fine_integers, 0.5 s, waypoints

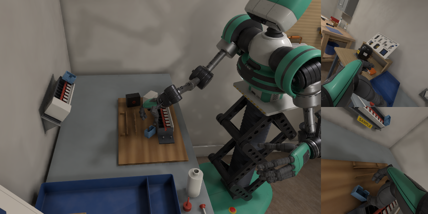R 554 -58 89, -3 -10 -99, 55 -83 6, 44, tips 15 18 124, 24 76 125, 6 76 125, -10 40 66, -21 39 59. L 377 454 295, 76 -57 -32, -62 -78 -11, 96, tips 15 12 123, 21 -106 124, 4 -106 125, -13 -107 122, -28 -104 102. Base. Camera 878 880 866, -30 -76 -58, -94 34 5
55381,-5787,8918,29292,8709,-855,4359,1484,1760,12436,2361,7609,12526,610,7627,12505,-1000,4021,6606,-2108,3892,5940,37663,45395,29509,21650,-8620,16251,9600,1505,1196,12310,2112,-10564,12424,398,-10618,12530,-1257,-10691,12154,-2812,-10438,10221,0,0,0

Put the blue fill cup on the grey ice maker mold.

55365,-4078,7718,30200,8743,93,4410,1490,1765,12435,2364,7611,12525,612,7601,12508,-953,4029,6623,-2110,3906,5872,37664,45343,29500,21648,-8618,16248,9600,1503,1195,12310,2112,-10563,12425,398,-10616,12531,-1257,-10692,12153,-2812,-10437,10222,-5,19,5
